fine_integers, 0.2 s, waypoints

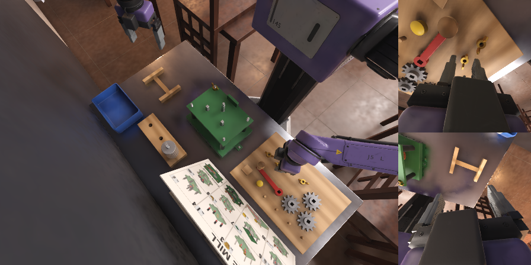R 497 -275 265, 0 0 -100, 55 -83 0, 94. L 355 287 39, 0 0 -100, -83 -56 0, 36. Base. Camera 633 249 736, -16 -32 -93, -80 59 -6
49680,-27472,26467,30079,9042,0,9400,35456,28657,3855,-27687,14809,-24,3577,0,0,0

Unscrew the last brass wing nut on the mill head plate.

49644,-27509,26433,30185,9050,81,9400,35537,27623,13476,-27649,14890,-19,3577,-7,-2,-4
